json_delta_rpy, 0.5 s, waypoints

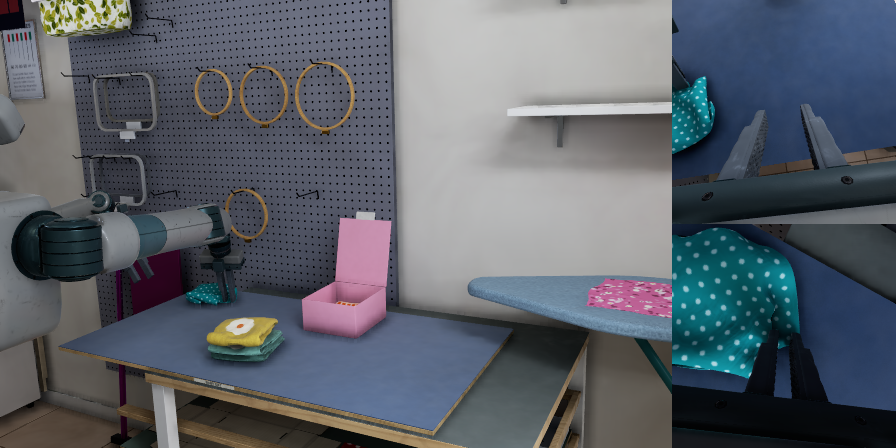R 837 34 28, 26 10 -96, 34 -94 -1, 15. L 621 179 140, -1 -57 -82, -100 1 0, 42. Base. Camera -732 -1299 657, 84 50 -20, 50 -86 -4

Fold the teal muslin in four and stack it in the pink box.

{"right": {"position": {"x": 4.4, "y": -11.0, "z": -3.4}, "rotation": {"roll": -0.5, "pitch": 0.3, "yaw": 0.0}, "grip": 0.00}, "left": {"position": {"x": 0.3, "y": -0.2, "z": -0.3}}, "base": {"forward": 0.0, "left": -0.1, "turn_left": 0.0}}
